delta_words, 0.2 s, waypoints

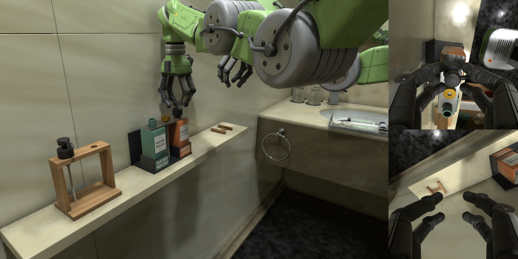R 128 152 889, -23 95 23, -88 -10 -47, 29, tips 18 -23 147, 18 23 147, -18 22 147, -18 -22 146. L -55 204 796, 0 100 -1, 84 0 -54, 22, tips 19 19 146, 18 -19 146, -18 -19 146, -18 19 146. Base. Camera 386, 0 35 94, 100 1 0

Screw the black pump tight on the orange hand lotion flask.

R right 0 tipaway 0t500500500i500500500m500499499r500500500 L down 20 away 1 tipaway 0 open 1t500500500i500500500m500501500r500500500 B500500500
